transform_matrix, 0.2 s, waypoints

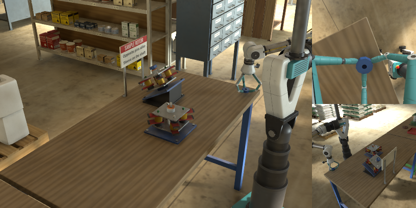R 447 -375 2, 0 0 -100, -78 63 0, 38, tips 0 -24 166, 23 14 167, -22 13 167. Base. Camera -650 1309 988, 66 -58 -48, -66 -75 -1
matrix: -0.625 -0.780 0.004 0.447 -0.780 0.625 0.001 -0.375 -0.004 -0.003 -1.000 0.002; gripper: 0.038; thumb: 0.000 -0.024 0.166; index: 0.023 0.014 0.167; middle: -0.022 0.013 0.167
base: 0.000 0.000 0.000

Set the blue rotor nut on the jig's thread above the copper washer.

matrix: -0.505 -0.863 0.004 0.451 -0.863 0.505 0.003 -0.304 -0.005 -0.002 -1.000 0.029; gripper: 0.023; thumb: 0.000 -0.009 0.158; index: 0.002 0.001 0.155; middle: -0.002 0.001 0.155
